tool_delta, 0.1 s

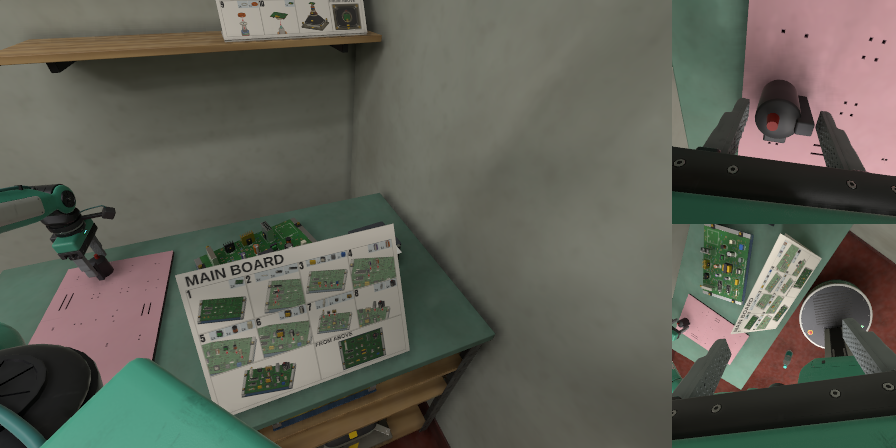R 120 -58 309, -13 98 15, 86 19 -48, 110. L -656 602 544, -1 100 0, 28 0 -96, 66. Base. Camera 1441, 0 65 76, 100 0 0

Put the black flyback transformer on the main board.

R500500500 L500500501500500500475
